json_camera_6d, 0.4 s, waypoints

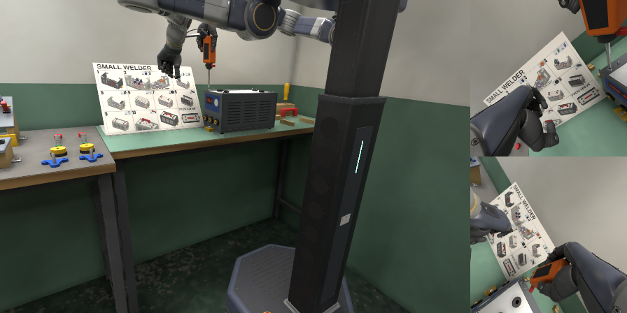R -117 -457 1088, -1 92 40, -87 -21 45, 36, tips 17 21 124, 21 72 125, 5 72 125, -13 71 121, -28 69 109. L -244 -304 1017, -5 94 34, 55 31 -77, 16, tips 17 -25 106, 17 -69 107, 7 -43 74, -10 -41 66, -21 -39 60. Base. Camera 1104, 5 -94 -34
{"right": {"position": [-0.117, -0.457, 1.088], "rotation": [-0.493, 0.341, -0.800, -0.870, -0.208, 0.447], "gripper": 0.036, "thumb": [0.017, 0.021, 0.124], "index": [0.021, 0.072, 0.125], "middle": [0.005, 0.072, 0.125], "ring": [-0.013, 0.071, 0.121], "little": [-0.028, 0.069, 0.109]}, "left": {"position": [-0.244, -0.304, 1.017], "rotation": [0.830, -0.145, 0.538, 0.555, 0.307, -0.773], "gripper": 0.016, "thumb": [0.017, -0.025, 0.106], "index": [0.017, -0.069, 0.107], "middle": [0.007, -0.043, 0.074], "ring": [-0.010, -0.041, 0.066], "little": [-0.021, -0.039, 0.060]}, "base": [0.000, 0.000, 0.000]}

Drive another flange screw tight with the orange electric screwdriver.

{"right": {"position": [-0.116, -0.455, 1.089], "rotation": [-0.494, 0.343, -0.799, -0.870, -0.205, 0.449], "gripper": 0.021, "thumb": [0.019, 0.055, 0.112], "index": [0.021, 0.052, 0.120], "middle": [0.005, 0.061, 0.122], "ring": [-0.013, 0.069, 0.121], "little": [-0.028, 0.069, 0.109]}, "left": {"position": [-0.244, -0.304, 1.018], "rotation": [0.830, -0.145, 0.538, 0.555, 0.307, -0.773], "gripper": 0.016, "thumb": [0.017, -0.025, 0.106], "index": [0.017, -0.069, 0.108], "middle": [0.007, -0.043, 0.074], "ring": [-0.010, -0.041, 0.065], "little": [-0.021, -0.039, 0.060]}, "base": [0.000, 0.000, 0.000]}
